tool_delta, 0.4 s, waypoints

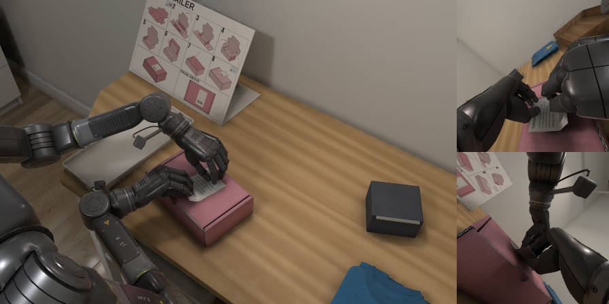R -114 947 751, 77 60 20, 46 -75 49, 0, tips 16 38 124, 21 53 125, 4 52 125, -12 47 122, -28 49 109. L -53 949 782, 27 95 -16, -81 31 49, 8, tips 15 -36 125, 21 -58 126, 4 -58 125, -12 -59 121, -27 -61 109. Base. Camera 1047, -1 74 68, 100 1 0

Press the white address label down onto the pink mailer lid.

R499501499500500500515t499492500i500510500m500510500r500517502l499513501 L501505513t500500500i500500500m500500500r500500500l500500500 B500500500
